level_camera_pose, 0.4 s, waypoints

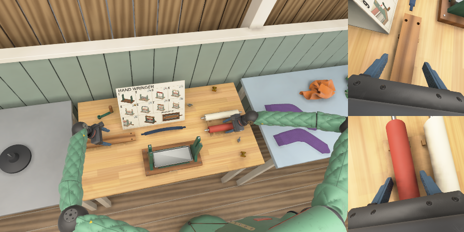R 495 1425 670, -50 86 7, -21 -21 96, 64. L -270 1396 550, 58 80 13, 21 0 -98, 82. Base. Camera 1462, 9 89 46, 100 -10 0
R624856418450586507479479596064 L433849388558580513521500402082 B500500500

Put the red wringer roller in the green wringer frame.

R624858418450586508479479596064
